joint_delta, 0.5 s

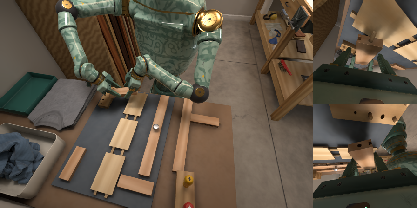R joints 113 25 -135 93 -45 58 62, 429 -83 904, -37 44 -82, -77 -64 0, 50. L joints 60 20 -77 121 65 -96 70, 401 -49 904, 36 -43 -83, 77 64 0, 78. Torso joints 314. Base. Camera 805 424 1569, -49 -34 -80, -53 85 -3

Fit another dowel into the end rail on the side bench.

R500500500500500501499490 L501500500499501500500443 B500500500
